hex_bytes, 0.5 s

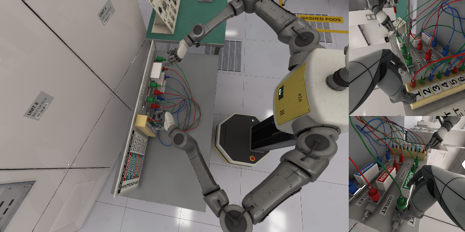R -97 829 655, -85 50 14, -16 0 -99, 46, tips 12 8 134, 16 93 136, 6 47 80, -11 43 71. L -161 798 237, -85 50 13, -15 0 -99, 46, tips 12 -8 134, 16 -93 136, 6 -47 80, -11 -43 71. Base. Camera 1877, -7 95 31, 100 7 0

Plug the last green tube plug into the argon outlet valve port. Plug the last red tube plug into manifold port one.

92B5C44AE9678BB8FE8E1800800800800800800800800800800800800979BC750468E8EE6FF8F6800800800800800800800800800800800800800800800
